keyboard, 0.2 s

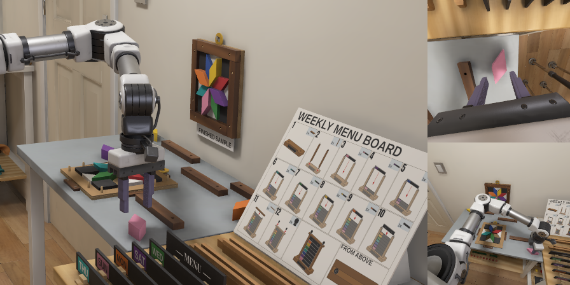R -142 535 1402, 0 100 0, -78 0 -63, 47. Base. Camera 598, 1 27 96, 100 -4 0

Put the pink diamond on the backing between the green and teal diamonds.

> d3 f8 s8 e2
